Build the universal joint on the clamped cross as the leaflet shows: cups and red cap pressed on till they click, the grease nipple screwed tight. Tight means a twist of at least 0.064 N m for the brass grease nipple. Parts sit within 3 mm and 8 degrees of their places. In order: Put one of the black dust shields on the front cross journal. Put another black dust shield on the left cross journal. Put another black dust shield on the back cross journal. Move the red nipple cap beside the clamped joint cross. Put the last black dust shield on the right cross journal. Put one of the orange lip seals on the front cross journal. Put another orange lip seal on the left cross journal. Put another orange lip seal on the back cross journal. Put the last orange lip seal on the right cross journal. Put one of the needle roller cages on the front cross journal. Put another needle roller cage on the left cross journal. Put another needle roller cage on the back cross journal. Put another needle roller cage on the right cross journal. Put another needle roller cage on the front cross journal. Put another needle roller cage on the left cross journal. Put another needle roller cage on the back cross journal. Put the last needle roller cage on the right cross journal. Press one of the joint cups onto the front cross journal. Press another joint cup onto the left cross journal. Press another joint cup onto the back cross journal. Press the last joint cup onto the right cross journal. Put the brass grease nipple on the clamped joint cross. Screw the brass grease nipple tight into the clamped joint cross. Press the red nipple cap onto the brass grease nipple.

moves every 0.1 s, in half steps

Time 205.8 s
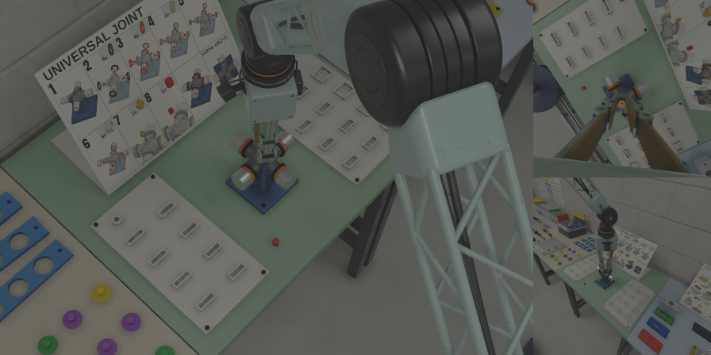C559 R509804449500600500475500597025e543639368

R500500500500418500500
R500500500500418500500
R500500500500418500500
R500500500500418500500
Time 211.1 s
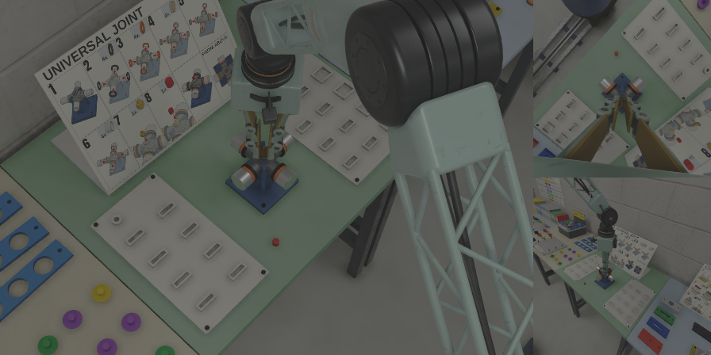C559 R509804449500600500401500517014e543639368

R501500502500586500500
R501500502499584498500
R501500502500584500500
R500500500502584499500
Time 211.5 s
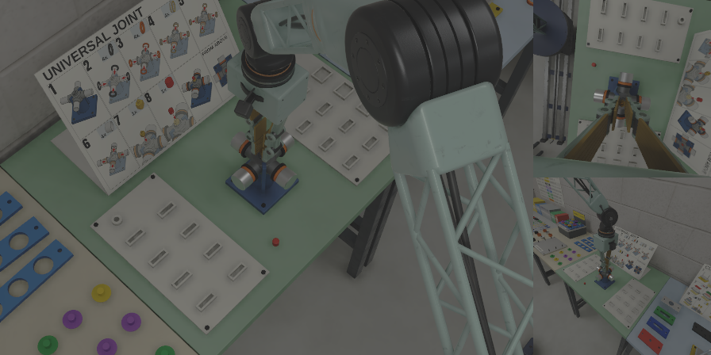C559 R509804449500600500430500571014e543640369

R500500500500584500500
R500500500500584500500
R500500500500586500500
R500498500500586500500
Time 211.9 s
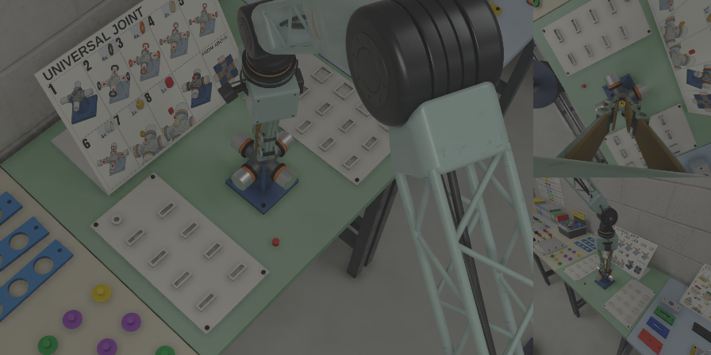C559 R510804449500600500477500597014e543640368

R500498500500584500500
R500498500500584500500
R500498500500584500500
R500498500500584500500
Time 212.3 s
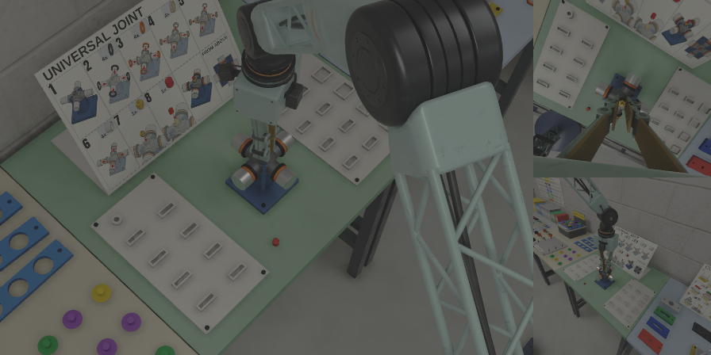C559 R510804449500600500538500592014e543640369

R500498500502582499500
R500498500502562499500
R500498500500538500500
R500500500500518500500
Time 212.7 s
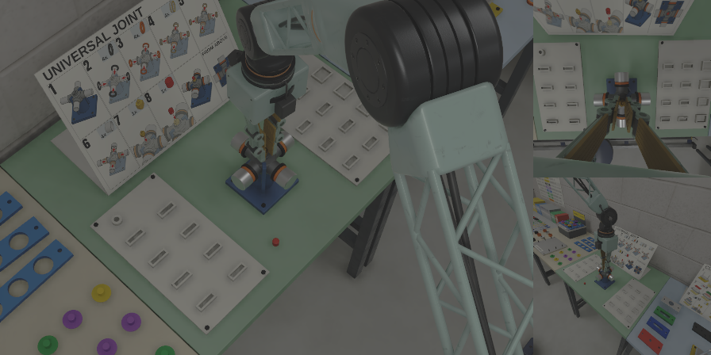C559 R510804449500600500580500560015e543639368

hold
hold
R500500500500498500510
hold
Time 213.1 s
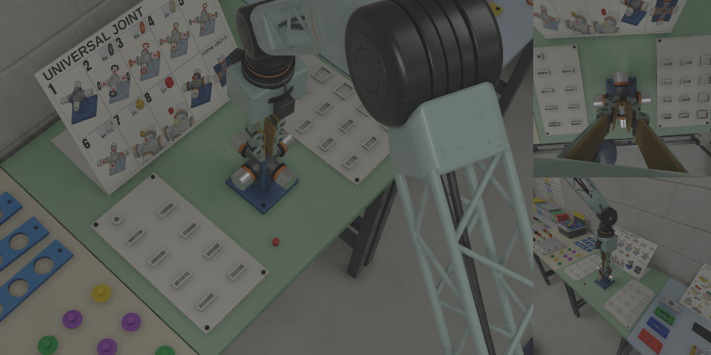C559 R510804449500600500582499558014e543639368

hold
hold
hold
hold
R500500500500498500500
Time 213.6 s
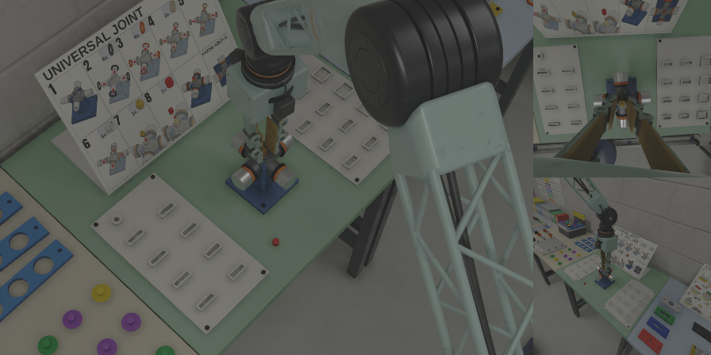C559 R509804449500600500581499558025e543639368

R500500500500484500500
R500500500500464500500
R500502500500442500500
R500500500500426500500
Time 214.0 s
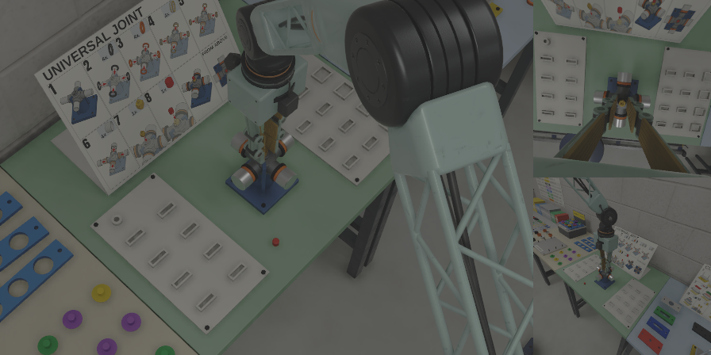C559 R509804449500600500565499576025e543639368

R500500500500420500500
R500500500500418500500
R500500500500418500500
R500500500498418501500
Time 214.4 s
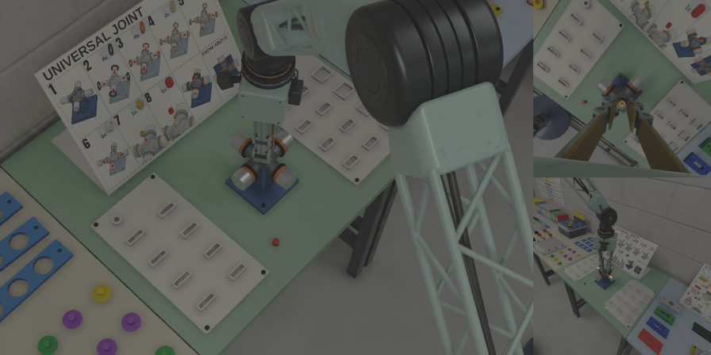C559 R509804449500600501518499598025e543639368

R500500500500418500500
R501502502500418500500
R500500500500418500500
R500500500500418500500
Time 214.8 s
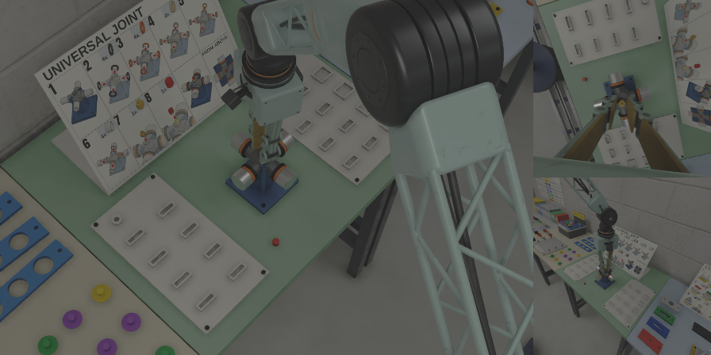C559 R509804449500600500459500591025e543639368

R500500500500418500500
R500500500500418500500
R500500500500418500500
R500500500500418500500
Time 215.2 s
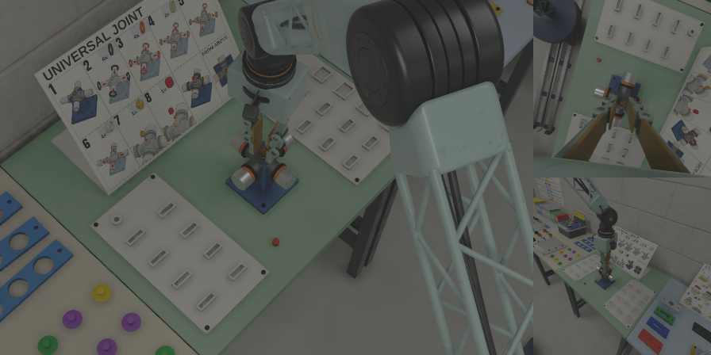C559 R509804449500600500411500545025e543639368

R500500500500418500500
R500500500500418500500
R500500500500418500500
R500500500500418500500
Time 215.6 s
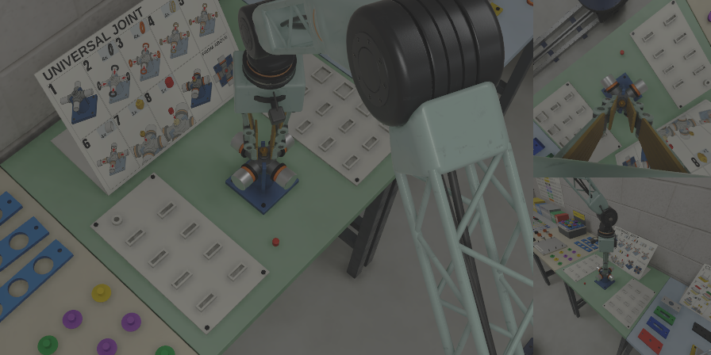C559 R509804449500600500401500487025e543639368

R500500500500418500500
R500500500502420499500
R500500500502420499500
R500500500500418500500
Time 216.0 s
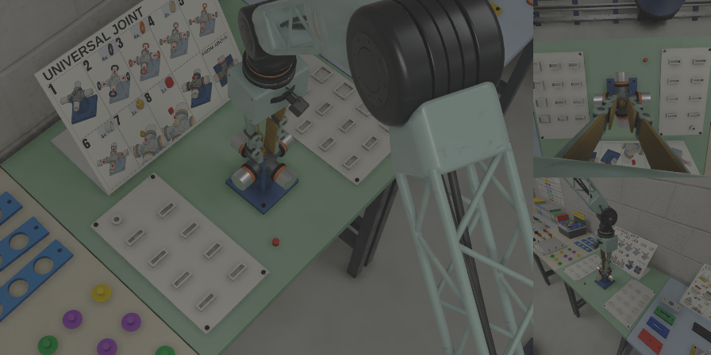C559 R509804449500600500425500433025e543639368

R500500500499418498500
R500500500500418500500
R500500500500418500500
R502500499500418500500
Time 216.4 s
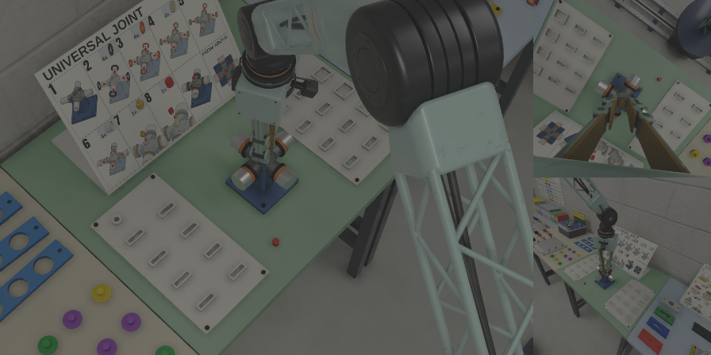C559 R510804449500600500477500403025e543639368

R500500500500418500500
R500500500500418500500
R500500500500418500500
R500500500500418500500
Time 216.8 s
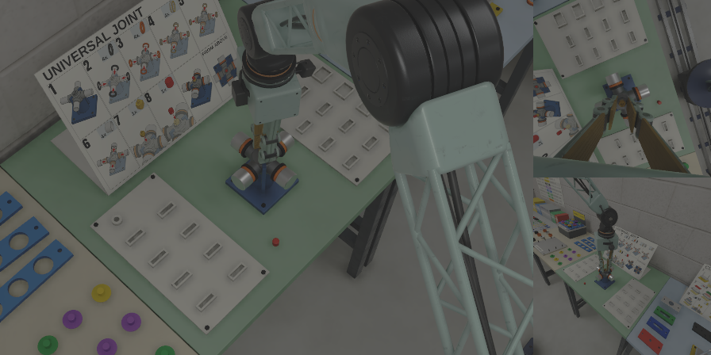C559 R510804449500600500536500407025e543640369

R500500500500418500500
R500500500500420500500
R500500500500422500500
R500500500500440500500
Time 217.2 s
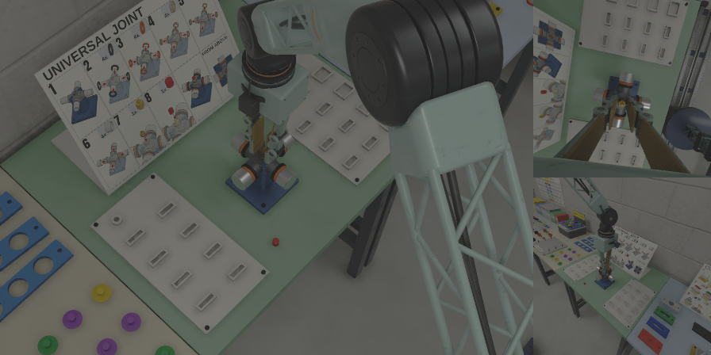C559 R510804449500600500582500443025e543640369

R500500500500462500488
R500500500500482500500
hold
hold
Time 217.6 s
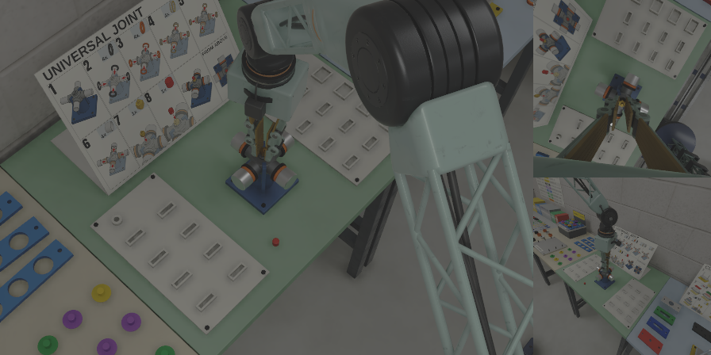C559 R510804449500600500591500459015e543640368

R500500500
hold
hold
R500500500500518500500
R500500500500538500500
